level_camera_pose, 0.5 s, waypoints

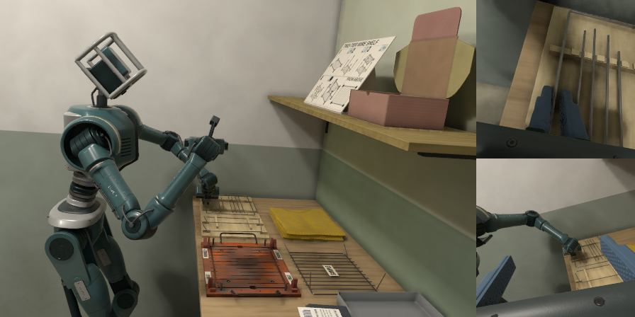R -89 249 1353, -9 9 99, 100 0 9, 110. L -108 660 1937, -8 73 68, 99 0 12, 12. Base. Camera 691, 2 21 98, 100 -9 0
R478562588491509599600500509110 L473665734492573568599500512012 B500500500

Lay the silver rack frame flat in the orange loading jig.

L473665734492573568599500511000
